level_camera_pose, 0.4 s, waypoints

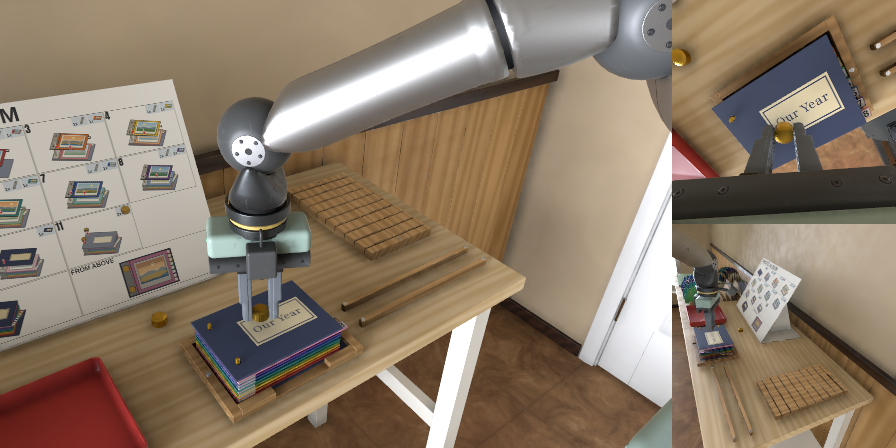R -67 449 511, 0 100 0, 98 0 20, 20. Camera 536, 3 53 84, 100 -6 0
R483612378500600500598500520020

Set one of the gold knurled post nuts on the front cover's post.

R478614364500600500584500555012
